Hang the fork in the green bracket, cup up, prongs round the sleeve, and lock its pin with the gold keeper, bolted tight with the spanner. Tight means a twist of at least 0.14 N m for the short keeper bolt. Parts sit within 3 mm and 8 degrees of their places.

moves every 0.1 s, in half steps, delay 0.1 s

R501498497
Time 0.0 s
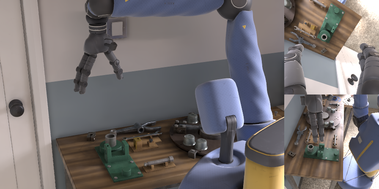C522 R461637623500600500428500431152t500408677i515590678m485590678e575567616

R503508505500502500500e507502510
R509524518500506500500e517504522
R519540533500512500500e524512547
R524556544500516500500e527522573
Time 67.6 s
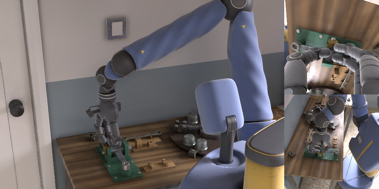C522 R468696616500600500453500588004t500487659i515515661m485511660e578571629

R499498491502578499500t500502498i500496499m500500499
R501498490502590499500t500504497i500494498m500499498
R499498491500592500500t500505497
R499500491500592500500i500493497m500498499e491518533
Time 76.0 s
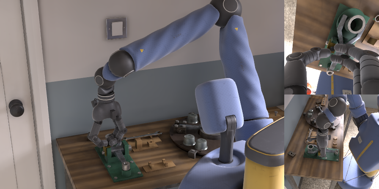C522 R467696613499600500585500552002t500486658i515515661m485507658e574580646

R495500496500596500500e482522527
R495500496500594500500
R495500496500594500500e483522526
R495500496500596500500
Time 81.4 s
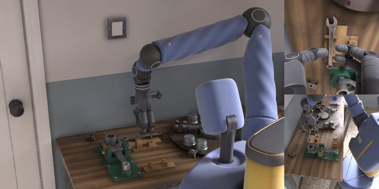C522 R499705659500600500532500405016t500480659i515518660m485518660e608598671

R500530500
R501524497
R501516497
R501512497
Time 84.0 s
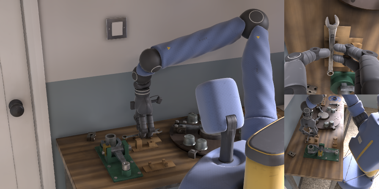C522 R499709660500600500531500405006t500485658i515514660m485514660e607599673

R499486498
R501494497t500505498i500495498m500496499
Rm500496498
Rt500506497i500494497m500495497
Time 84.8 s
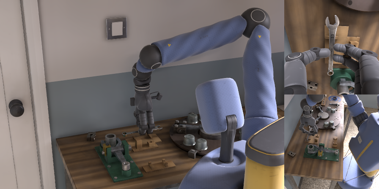C522 R499705659500600500532500405006t500485658i515514661m485514660e608598672

R481440467499488498500t500508495i500492495m500493496e487470466
R472432451498482497500e476460456
R462444436498474497500e463466462
R454468425498470497500t500509495i500491495m500492496e447474471
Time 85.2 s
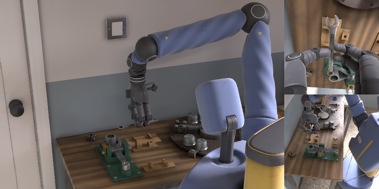C522 R493692649502600499545498411006t500485658i515514661m485514660e602589662

R452488417495468496500e437480475
R451496412494466494500t500510494i500490494m500491495e435484478
R451498412495466496500e432488478
R449498414493466497500e433490475
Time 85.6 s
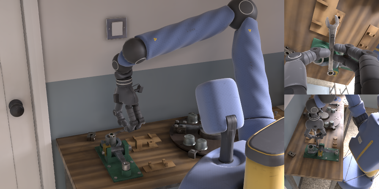C522 R483690633506600497564494423006t500485658i515513661m485514660e591585657

R449500414493466497500t500511493i500489494m500490494e432490473
R451500412495466496500e428492471
R448500412493466497500e427494467
R449500414493466497500
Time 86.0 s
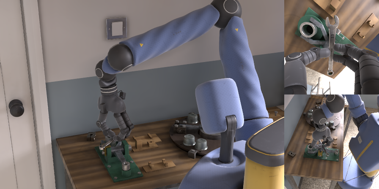C522 R471691611511599495583489446006t500485658i515513661m485514660e570581646

R452498417493468497500
R455500422495470496500
R468510442496478498500
R481520465497488499500
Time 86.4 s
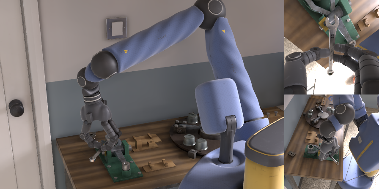C522 R462691596515599495592485464006t500485658i515513661m485514660e559580639

R493516486498494501500
hold
hold
hold
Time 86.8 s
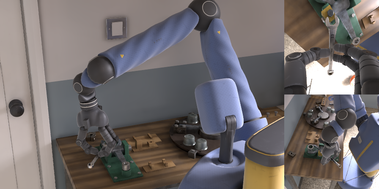C522 R461694593515599495594485468006t500485658i515513661m485514660e554582638

hold
R501504497499502498500e497502502
R499510496
R499508498499500498500
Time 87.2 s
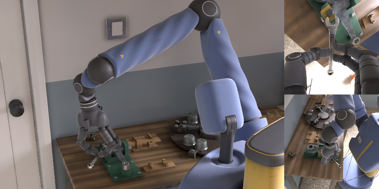C522 R461696593515599494593484468006t500485658i515513661m485514660e553582638

R500504500
R499500503
R502498506
R501498509
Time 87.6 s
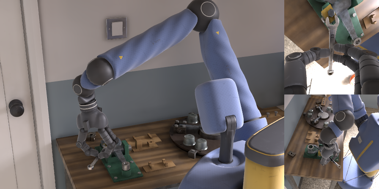C522 R461696594516599494593483468006t500486658i515514661m485514660e553582639

R501498512
R501498512
R499498510
hold
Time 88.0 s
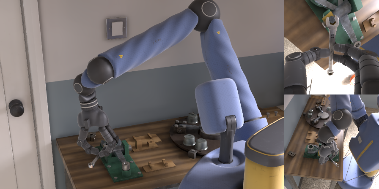C522 R461696597516599494593483468005t500486658i515514661m485514660e554582640

hold
R491498501500514500500
R482498505500530500500
R479498509500534500500
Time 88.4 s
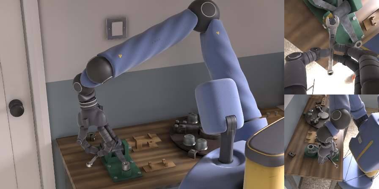C522 R459696598515599492590483461005t500486658i515514661m485514660e554583641

R481498508500534500500
R482498509500534500500t500511495i500488493m500489494e495518525
R482498512500534500500
R483498511501534502500
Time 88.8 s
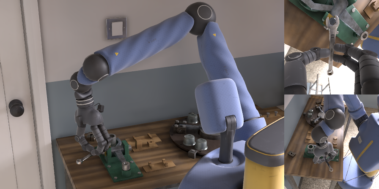C522 R455696601513598488574483435005t500486658i515514661m485514661e551588648

R484498513501534502500
R486498514500534500500
R486498514500534500500
R488498515500532500500
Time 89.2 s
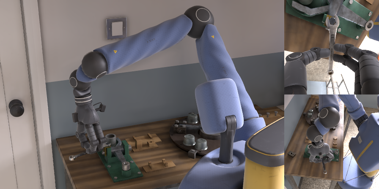C522 R452696604509599486557483420005t500486659i515514661m485514661e551592653

R488498515500532500500
R489498517500534500500e507516524
R491498518500534500500
R492498517501534502500
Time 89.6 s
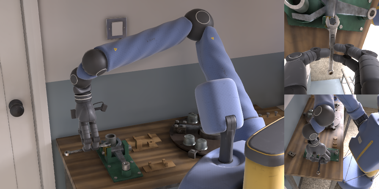C522 R449696608505598483534483408005t500486659i515514661m485514661e552596658

R493498519501534502500
R495498518500534500500
R497498517500532500500
R497498509500518500500
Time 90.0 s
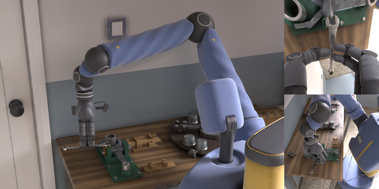C522 R448696613501598483509483402005t500486659i515514661m485514661e554600664

R498498501500506500500
R499498498
Ri500488492m500488492
R499498498500502500500
R498498508500514500500
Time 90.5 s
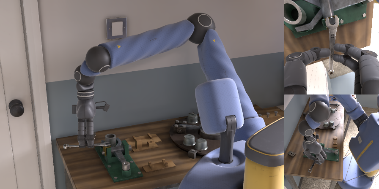C522 R448696614500598482503482402005t500486659i515514661m485514661e555601666

R498498516501526502500e513510516
R501498519501534502500e517510518
R502498521500534500500
R503498519500534500500
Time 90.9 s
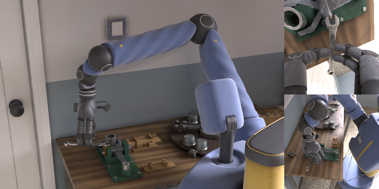C522 R448696617496598483486483402005t500486659i515514661m485514661e558603669

R503498519500534500500
R506498520500534500500
R508498519500534500500
R509498521500534500500
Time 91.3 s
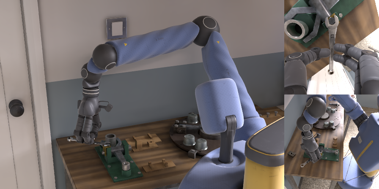C522 R449696622492598484459482411005t500486659i515514661m485515661e562607674

R511498519502534499500e521506513
R512498518502536499500e521504510
R513498516500534500500
R509498511500520500500
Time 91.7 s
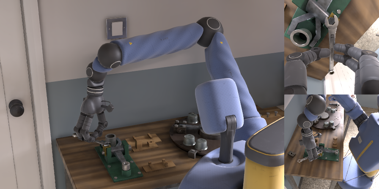C522 R451696626488598487437482424006t500486659i515514661m485515661e566608677

hold
hold
R498498497502490499500
R493498490500480500500t500509495m500486491
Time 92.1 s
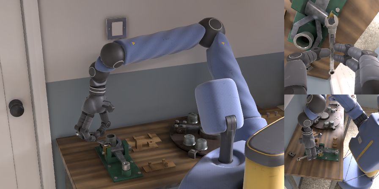C522 R452696626487598488434482427005t500487659i515514661m485515661e567608677

R489498491500482500500
R487496494500488500500
R486496497
R487494502
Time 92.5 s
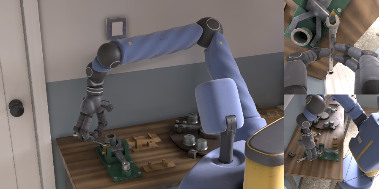C522 R449696626489598486443482420005t500486659i515514661m485514661e563608676

R492482503500498500500
R502472506500494500500
R532476522501478502500e538486499
R565486540500462500500t500511493i500489494m500489494e565488507
